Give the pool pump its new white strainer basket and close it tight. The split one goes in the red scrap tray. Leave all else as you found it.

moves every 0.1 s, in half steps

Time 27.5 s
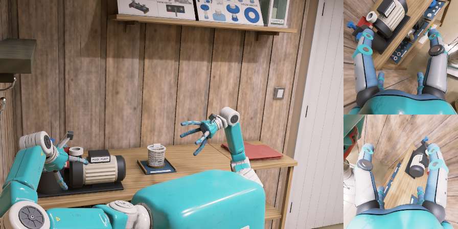C513 R527601596418542461462511592126t500427623i572500623m500572623r428500623e594645632 L417610524514561578597476500126t500573623i573500623m500427623r427500623e426601415

R501498498 L501498498
R509498504 L509496489497500501500
R521498513 L520494474496498505500
R536496524 L533492462487496510500
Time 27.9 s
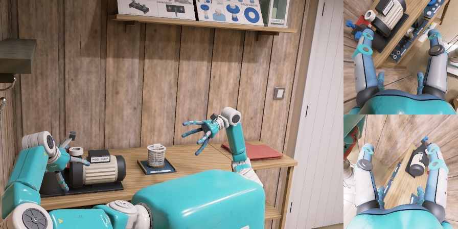C513 R529601597418542461462511592126t500427623i572500623m500572623r428500623e596646632 L419610521513563577597478501126t500573623i573500623m500427623r427500623e428601413

R547496533 L540490452475494518500
R549498538 L544490447468492524500
R548500535 L545488445465490527500
R539498527e513510495 L545490445462490528500
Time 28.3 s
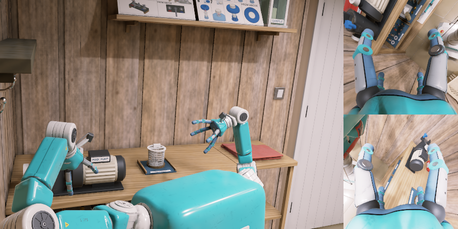C513 R540601606418541461462511592126t500427623i572500623m500572623r428500623e602649630 L429608508495580559599498511126t500573623i573500623m500427623r427500623e432599412

R529498519e503506497 L544490447462490528500
R515498511e503502497 L540490452466492525500e457486541
L535490458472492521500e461484542
R500496500 L529492462475492518500e498472521
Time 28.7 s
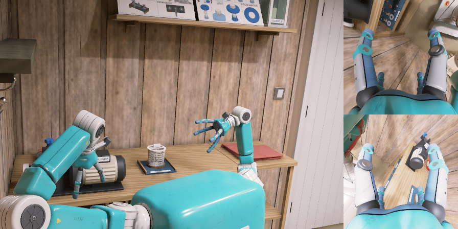C513 R543601608418541461462511592126t500427623i572500623m500572623r428500623e602650630 L436607499478589540597517516126t500573623i573500623m500427623r427500623e425595419

L531492461477494519500
L537492459480496518500
R503498499 L533492462484496513500
L523494471491498507500
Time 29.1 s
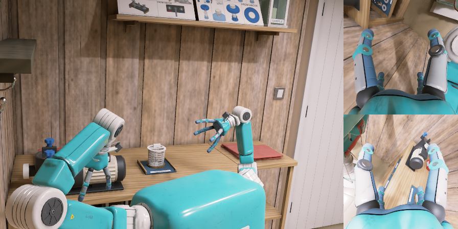C513 R543601608418541461462511592126t500427623i572500623m500572623r428500623e602649630 L443605490465591524594531516126t500573623i573500623m500427623r427500623e435588417

L514496482
hold
hold
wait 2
L501496498
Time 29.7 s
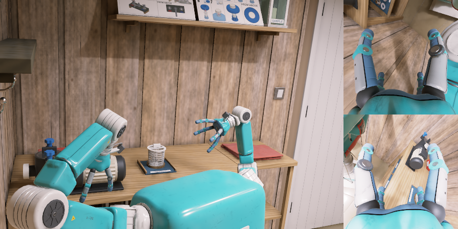C513 R543601608418541461462511592126t500427623i572500623m500572623r428500623e602649630 L444605488465591524593532516126t500573623i573500623m500427623r427500623e436588416

R501496498
L503496499
R501496498
hold
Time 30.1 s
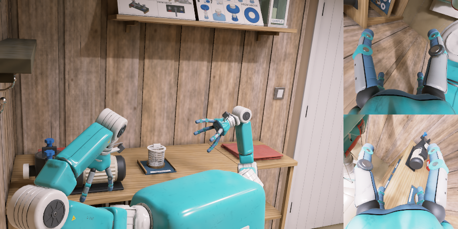C513 R543600608418541461462511592126t500427623i572500623m500572623r428500623e602649630 L444605488465591524593532516126t500573623i573500623m500427623r427500623e436588416

hold
hold
R501494498 L501494498
R501488498e518486494 L501486498e491490505
R501480498e527476492 L501480498e486482507
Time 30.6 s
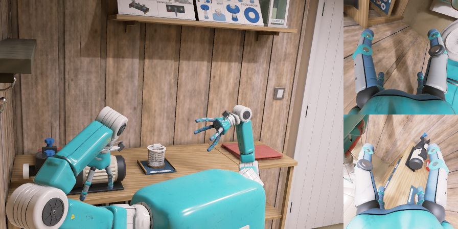C513 R543599608418541461462511592126t500427623i572500623m500572623r428500623e604648629 L444603488465591524594532516126t500573623i573500623m500427623r427500623e436587416

R503472499e524470490 L501474498e487474505
R501468498e519464491 L501468498e490468504
R501460498e519458491 L500460500e492462503
R501456498e518452492 L501456498e497458501
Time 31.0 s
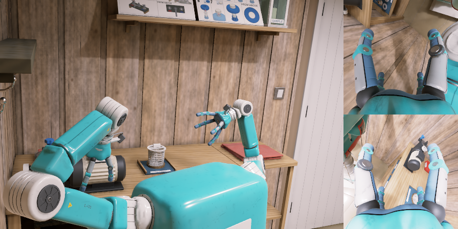C513 R543592608418541461462511592126t500427623i572500623m500572623r428500623e609640628 L444597488465591524593532516126t500573623i573500623m500427623r427500623e434581417

R501450498e518446492 L501450498e503454499
R501446498e516444494 L500446500e504452500
R500452500e511452494 L500452500e503454499
R500456500e509454493 L500456500e501456498
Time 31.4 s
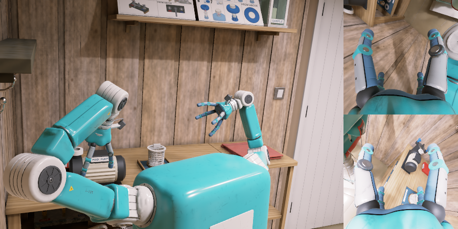C513 R543581608418541461462511592126t500427623i572500623m500572623r428500623e612628626 L444585488465591524594532516126t500573623i573500623m500427623r427500623e435570417

R500454500e509454495 L500454500e501456498
R503454499e509454495 L503454499e503456499
R501460498e507458494 L503460499e501458498
R500460500e507458494 L500458500e499458497
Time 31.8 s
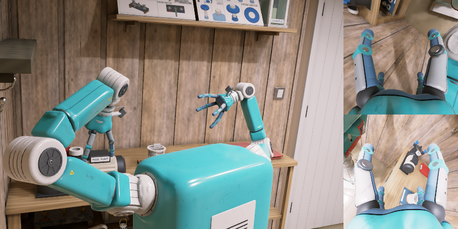C513 R543573608418541461462511592126t500427623i572500623m500572623r428500623e614618625 L444577488465591524594532516126t500573623i573500623m500427623r427500623e435561416

R500456500e506454496 L500456500e500456500
R500456500e506456496 L500458500e500458500
R501456498e506456496 L501456498e501458498
R501456498e506456496 L501456498e501458498
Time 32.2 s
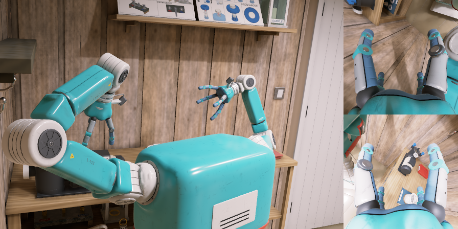C513 R543562608418541461462511592126t500427623i572500623m500572623r428500623e615608624 L444567488465591524594532516126t500573623i573500623m500427623r427500623e435551416

R501458498e506458496 L500458500e500458500
R500458500e506456496 L500458500e500458500
R500456500e506456496 L500456500e500458500
R500458500e506458496 L500458500e500458500
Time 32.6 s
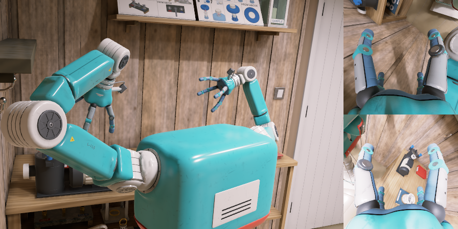C513 R543553608418541461462511592126t500427623i572500623m500572623r428500623e616598623 L444558488465591524594532516126t500573623i573500623m500427623r427500623e436542416

R500456500e505456498 L500456500e500458500
R500456500e505456498 L500456500e500458500
R501458498e503458497 L501458498e500458500
R501456498e505456498 L501456498e497456501
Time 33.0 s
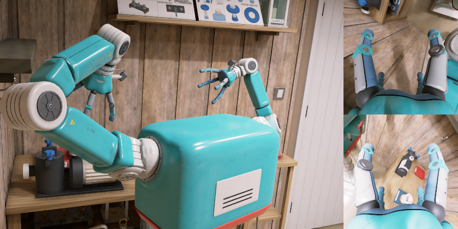C513 R543544608418541461462511592126t500427623i572500623m500572623r428500623e617589623 L444549488465591524594532516126t500573623i573500623m500427623r427500623e436533416

R500454500e505454498 L500454500e497454501
R502454501e505454498 L500454500e499454502
R502454501e505454498 L502454501e499456502
R500456500e505454498 L503456499e499458502
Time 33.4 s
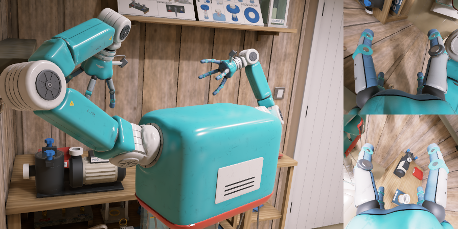C513 R543536608418541461462511592126t500427623i572500623m500572623r428500623e619579622 L444541488465591524594532516126t500573623i573500623m500427623r427500623e435523416

R501456498e505456498 L501456498e499458502
R501454498e503454499 L501454498e499458502
R501456498e503456499 L500456500e499458502
R500458500e505458498 L500458500e497458501
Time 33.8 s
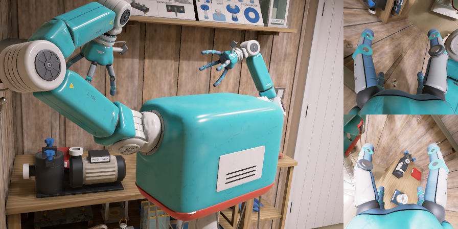C513 R543527608418541461462511592126t500427623i572500623m500572623r428500623e619569622 L444531488465591524594532516126t500573623i573500623m500427623r427500623e435514416

R500456500e505454498 L500456500e497458501
R501454498e505454498 L501454498e497458501
R501456498e505454498 L501456498e497458503
R501456498e505454498 L500456500e497458503
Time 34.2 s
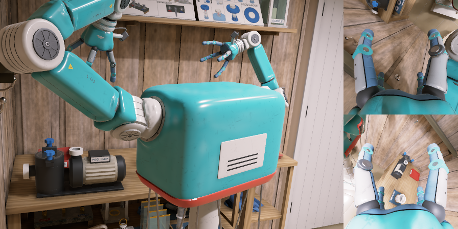C513 R543516608418541461462511592126t500427623i572500623m500572623r428500623e621559621 L444521488465591524594532516126t500573623i573500623m500427623r427500623e435504416

R500460500e505458498 L500460500e497460503
R500466500e506462496 L501464498e492464503
R501472498e506470496 L501472498e490468502
R501478498e506476496 L500480500e495478502
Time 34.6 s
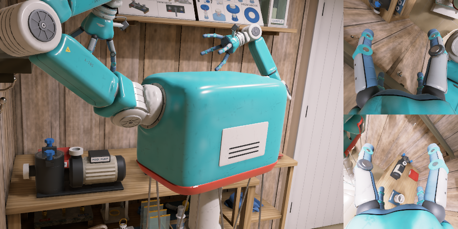C513 R543510608418541461462511592126t500427623i572500623m500572623r428500623e622551620 L444515488465591524594532516126t500573623i573500623m500427623r427500623e433496417

R500486500e505484498 L500486500e497488503
Le499496502
hold
L501496498
hold
